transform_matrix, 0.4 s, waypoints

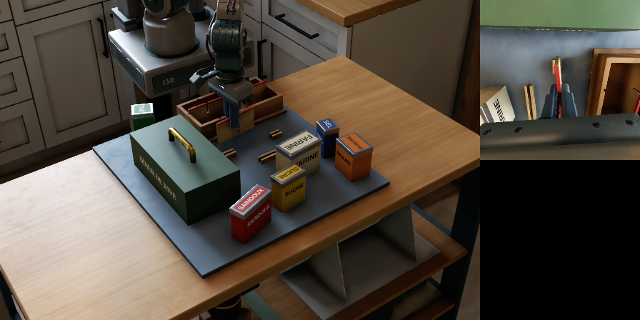R 529 -57 106, 0 0 -100, -99 -17 0, 4. Base. Camera 1726 -684 1015, -70 38 -60, 49 87 -3
matrix: 0.167 -0.986 0.003 0.529 -0.986 -0.167 -0.001 -0.057 0.001 -0.003 -1.000 0.106; gripper: 0.004
base: 0.000 0.000 0.000

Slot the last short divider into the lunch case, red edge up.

matrix: 0.613 -0.790 -0.001 0.486 -0.790 -0.613 -0.002 -0.055 0.000 0.002 -1.000 0.121; gripper: 0.000
